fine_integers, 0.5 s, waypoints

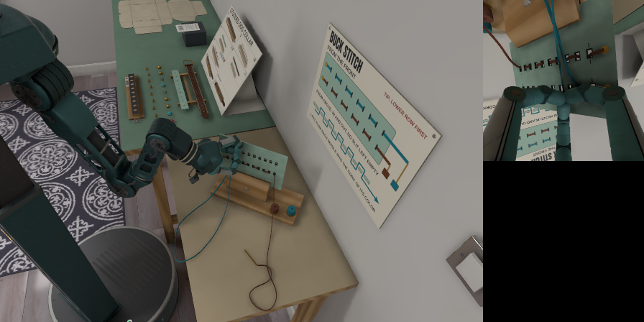R 359 -379 194, 88 -28 -38, 46 69 56, 0, tips 0 -6 136, 9 5 137, -8 5 137. Base. Camera -194 -753 889, 56 37 -74, 59 -81 4
35909,-37876,19425,9110,17459,2277,22,0,-616,13567,860,497,13736,-791,457,13720,0,0,0

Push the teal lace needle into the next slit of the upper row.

35813,-37776,21005,9033,17407,2274,0,0,-523,13577,479,287,13471,-389,227,13457,12,1,3
